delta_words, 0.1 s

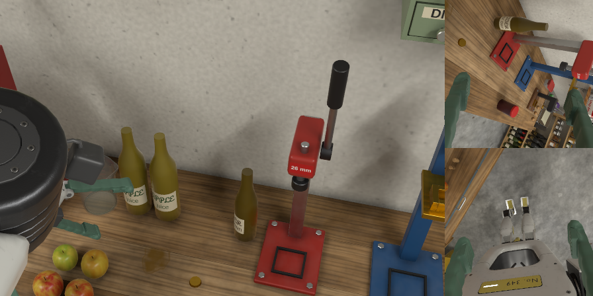R -191 434 255, 0 100 0, 50 0 -87, 124. L -228 796 683, 72 58 38, 56 -81 18, 124. Camera 1183, 0 68 73, 100 1 0

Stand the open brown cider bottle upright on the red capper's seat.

R right 0 L right 2 down 21 away 4 tipaway 8 cw 5 tipright 2
